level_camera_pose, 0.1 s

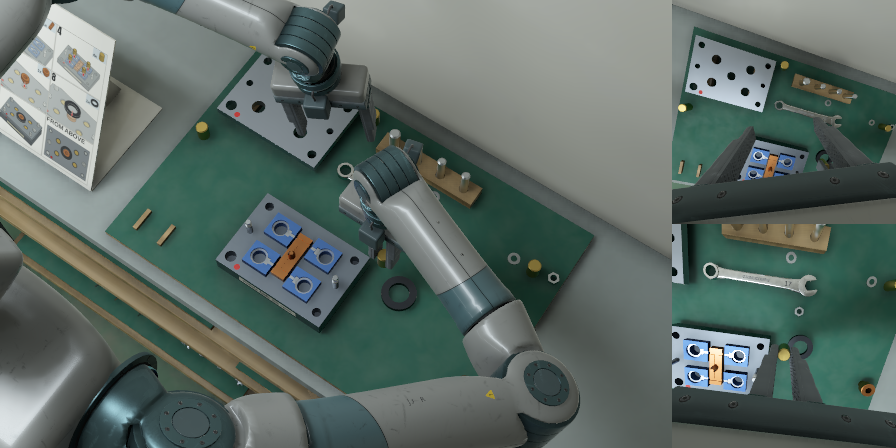R 33 1554 633, 0 100 0, 82 0 -58, 19. L -37 1453 795, 12 99 5, 98 -11 -17, 94. Base. Camera 1658, -2 92 40, 100 3 0
R508888408500600500582500442019 L491863449512599505598489483094 B500500500

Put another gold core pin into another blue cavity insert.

R492889412500600500582500442011 L499864465518598508583490445094
